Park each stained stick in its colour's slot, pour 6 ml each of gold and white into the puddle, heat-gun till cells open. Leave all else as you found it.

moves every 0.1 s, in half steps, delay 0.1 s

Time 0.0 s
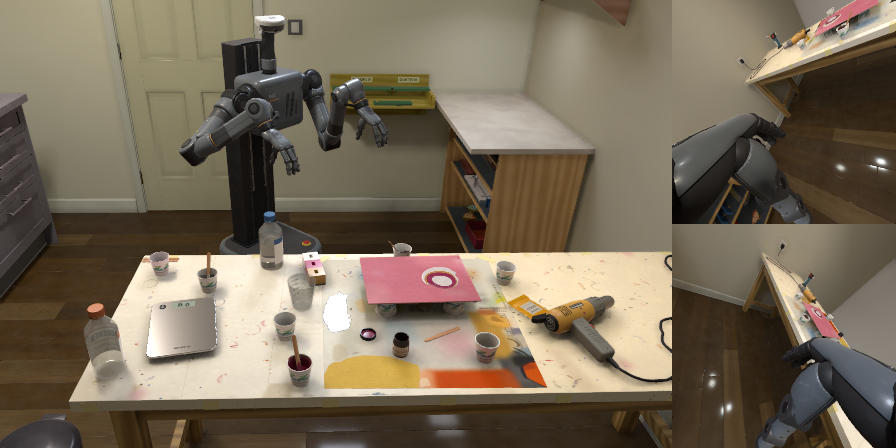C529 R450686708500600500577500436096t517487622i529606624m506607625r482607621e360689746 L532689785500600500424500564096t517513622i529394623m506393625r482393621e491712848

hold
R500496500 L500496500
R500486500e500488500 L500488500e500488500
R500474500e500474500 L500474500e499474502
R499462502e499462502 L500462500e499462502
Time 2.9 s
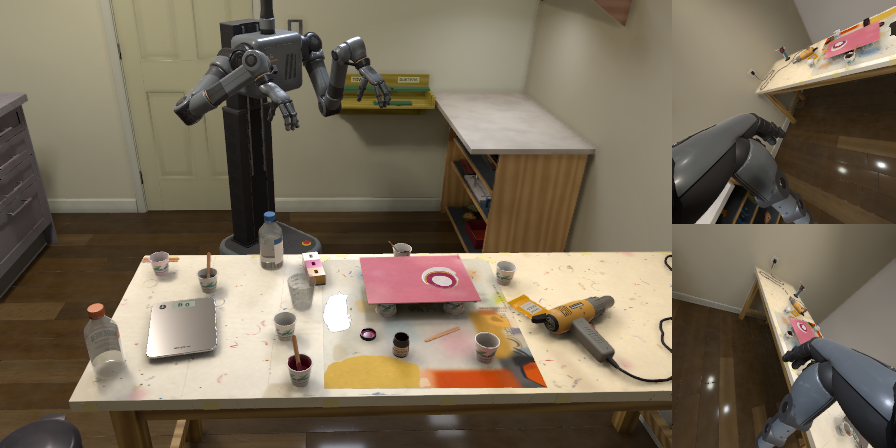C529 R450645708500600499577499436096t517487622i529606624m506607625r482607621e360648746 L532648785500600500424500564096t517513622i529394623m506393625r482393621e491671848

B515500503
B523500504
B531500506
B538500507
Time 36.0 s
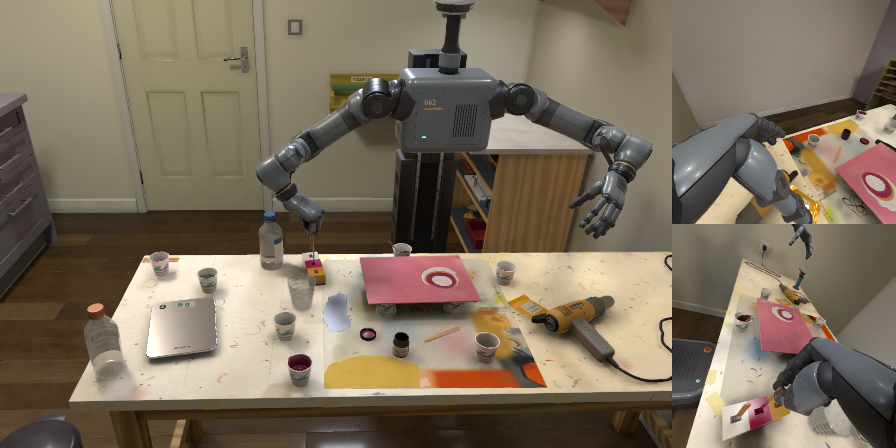C529 R480692594508598516587501452000t516539623i524550625m506545563r486543556e472658680 L653656556439579507511500599096t517513622i529394623m506393625r482393621e707639662

R500522500
R500526500
R502526501
R502524501
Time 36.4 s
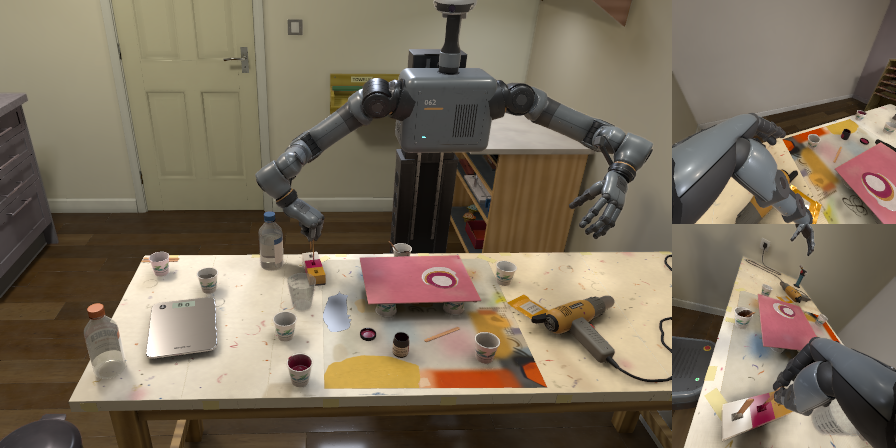C529 R480698594508598516587501451000t516539623i524550625m506545563r486543556e473659681 L653656556439579507511500599096t517513622i529394623m506393625r482393621e707639662

R500514500
Rt506514495
hold
R499500502
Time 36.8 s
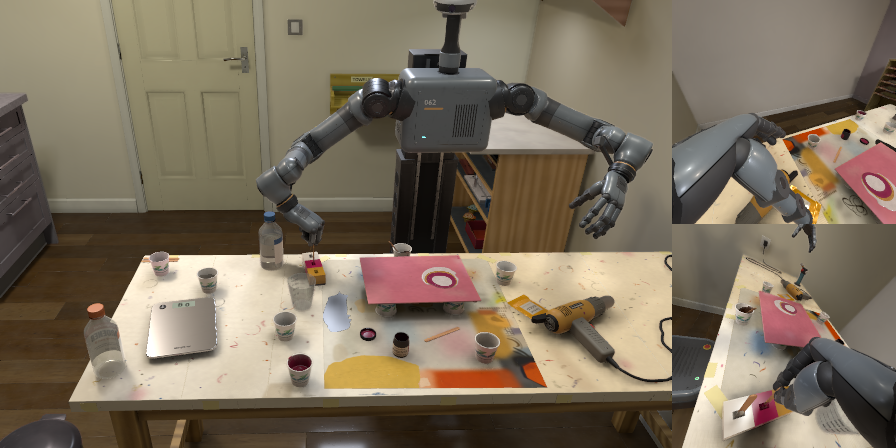C529 R480700594508598516587501451000t516539623i524550625m506545563r486543556e473660681 L653656556439579507511500599096t517513622i529394623m506393625r482393621e707639662

Rt504511497i499490496
R500500500t502504499i500497499
Rt500499500i500500499
Rt500498500i500500499
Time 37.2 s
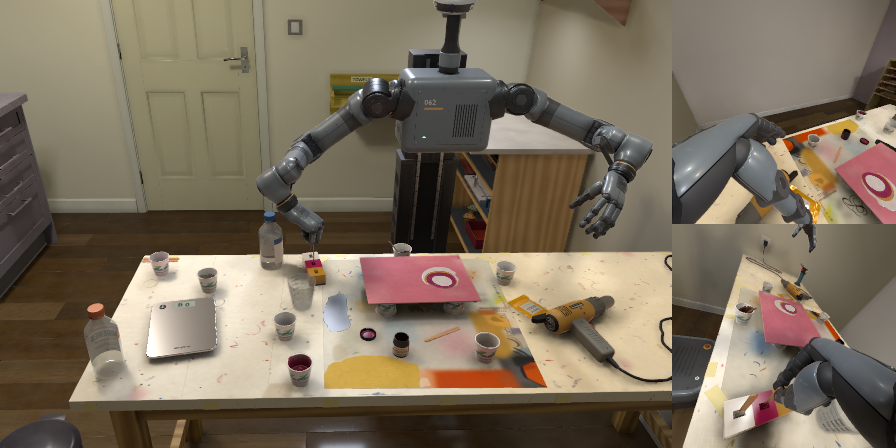C529 R480700594508598516587501451000t516539623i524551625m506545563r486543556e473660681 L653656556439579507511500599096t517513622i529394623m506393625r482393621e707639662

Rt500498500i500501500
Rt500498500i500502500
Rt501494500i501507500m500500502r500499502
Rt501489500i501513500m500499506r500499505
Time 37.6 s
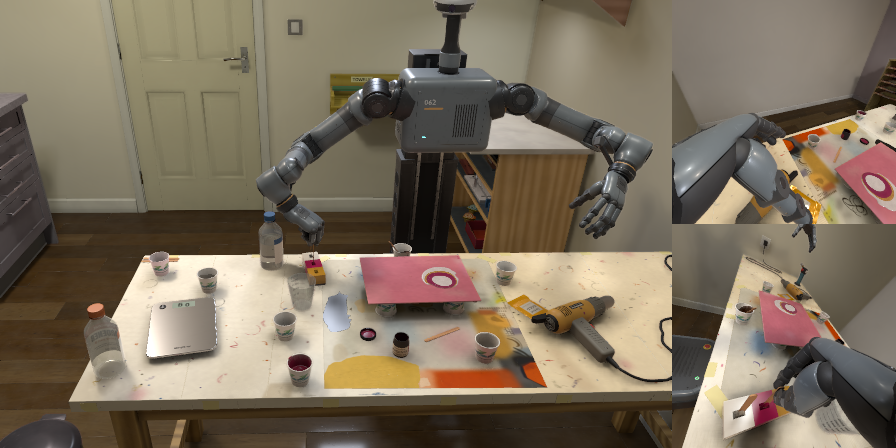C529 R480700594508598516587501451000t516536623i524553625m506545563r486543556e473660681 L653656556439579507511500599096t517513622i529394623m506393625r482393621e707639662

Rt501490500i501513500m500500506r500497506
Rm500500506r500498506
Rm500500505r500499505
Rm500499505r500500504
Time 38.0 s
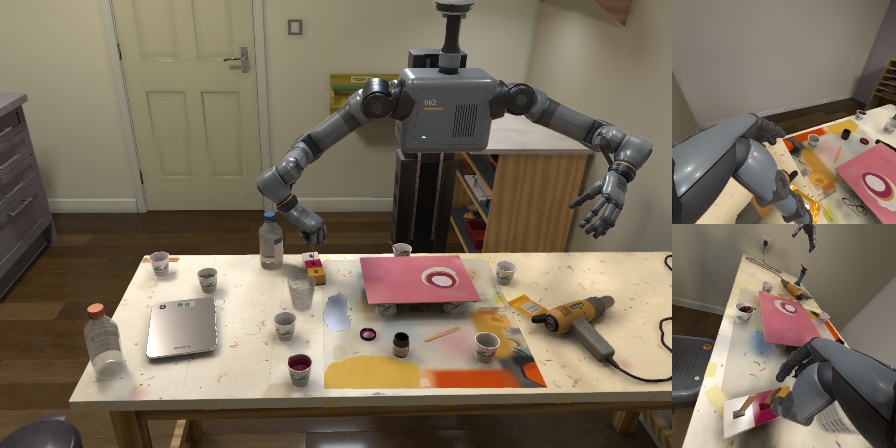C529 R480700594508598516587501451013t517526623i525566625m506544571r487540563e473660681 L653656556439579507511500599096t517513622i529394623m506393625r482393621e707639662

hold
hold
R500496500
R500482500
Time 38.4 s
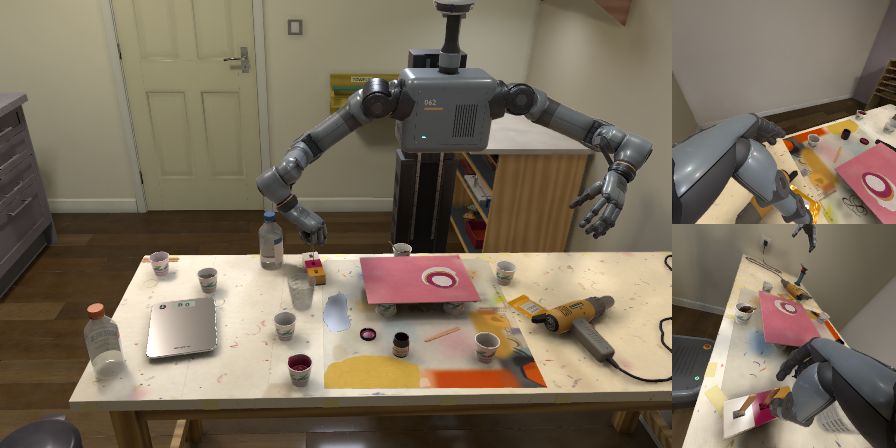C529 R480700594508598516587501451013t517525623i525567625m506544575r487540566e473660681 L653656556439579507511500599096t517513622i529394623m506393625r482393621e707639662

R502466501
R512448502502498496500
R530442503501494489500
R557464504502488480500
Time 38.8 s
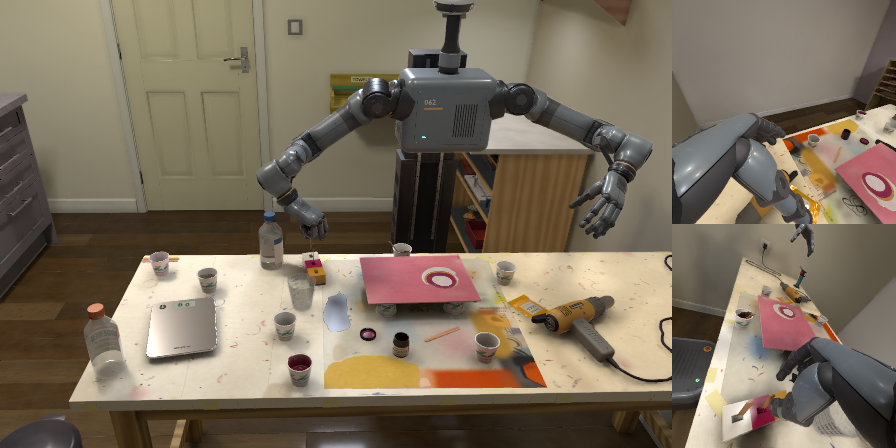C529 R482692595509598517588500452013t517525623i525567625m506544575r487540566e472658680 L653656556439579507511500599096t517513622i529394623m506393625r482393621e707639662

R579492505501484473500
R588504505503484470500
R588504505502484467500
R587504507501482469500
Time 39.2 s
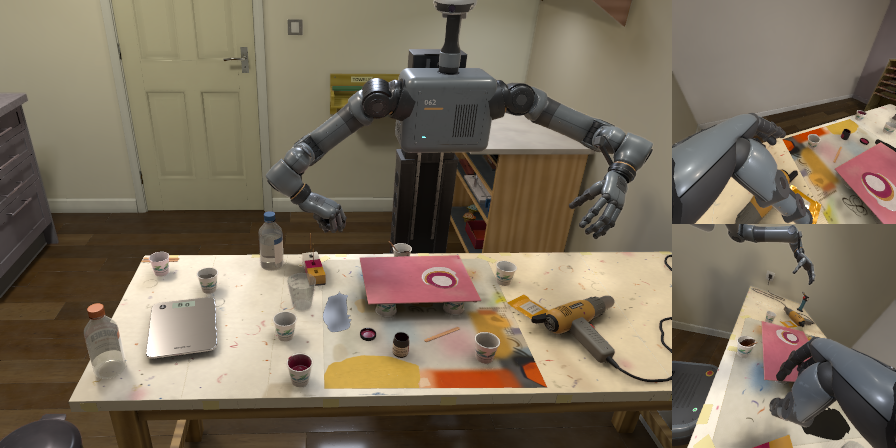C529 R499689596526594520591483462013t517525623i525567625m506544575r487540566e476663678 L653656556439579507511500599096t517513622i529394623m506393625r482393621e707639662

R587506507501482469500
R587510507503484470500
R587516507503484470500
R582526508502486471500
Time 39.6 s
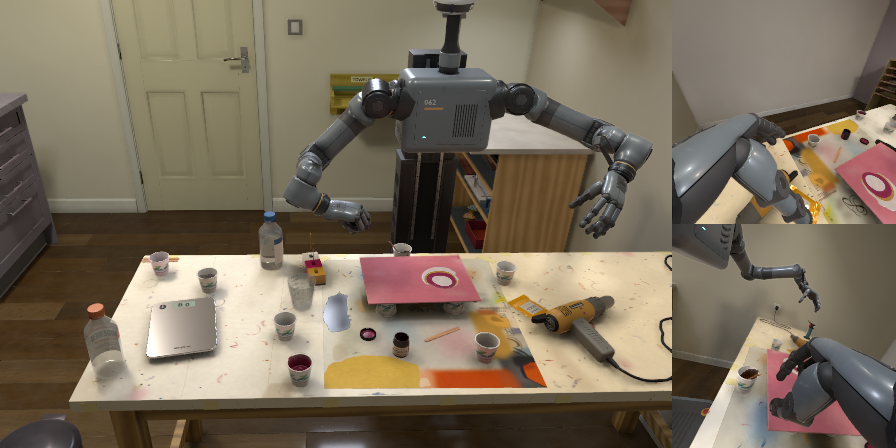C529 R519691597544586526589463474013t517525623i525567625m506544575r487540566e482670675 L653656556439579507511500599096t517513622i529394623m506393625r482393621e707639662

R569534508501488478500
R545538509
R525534509500498496500
R509518505
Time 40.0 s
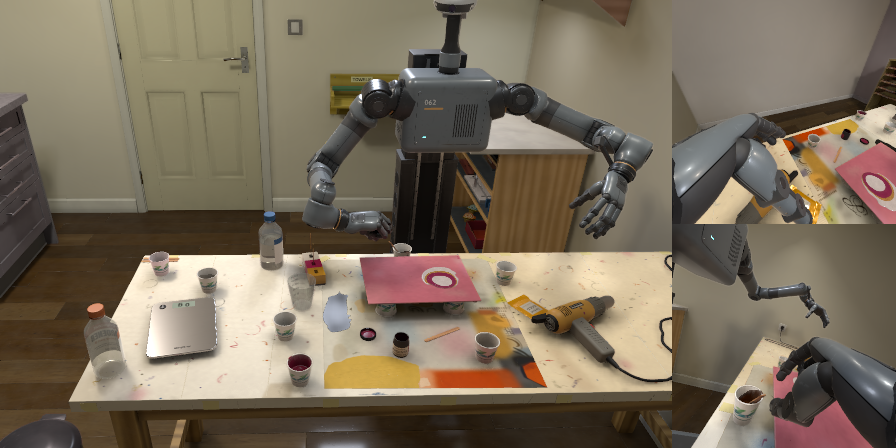C529 R532698599553579530585452480013t517525623i525567625m506544575r487540566e487674674 L653656555439579507511500599096t517513622i529394623m506393625r482393621e707639662

R502506501
hold
hold
R510506507499500502500
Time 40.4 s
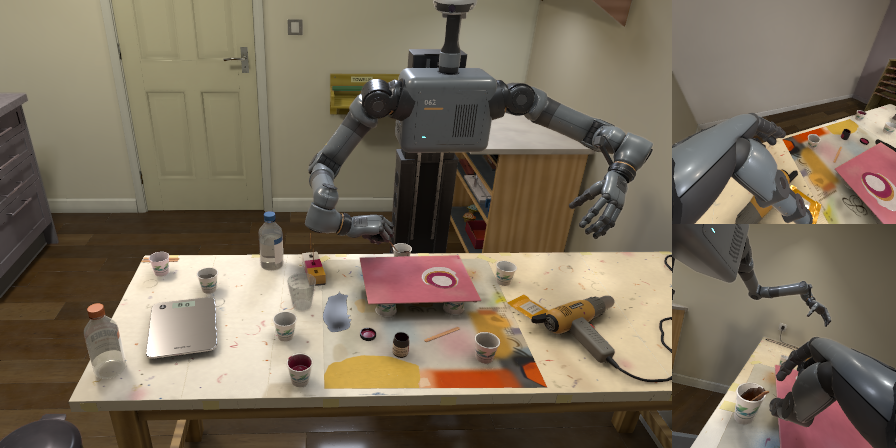C529 R533700599553579530585451480013t517525623i525567625m506544575r487540566e488674674 L653656556439579507511500599096t517513622i529394623m506393625r482393621e707639662

R519514515501500503500
R523520517
R523522512
R519524511
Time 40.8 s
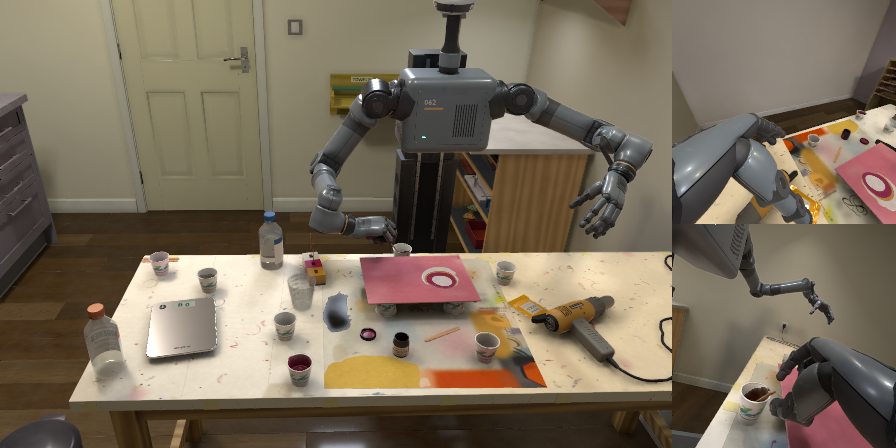C529 R536703602552580531585452479013t517525623i525567625m506544575r487540566e489675677 L653656556439579507511500599096t517513622i529394623m506393625r482393621e707639662

R515522510
R506514506
R502504501
hold
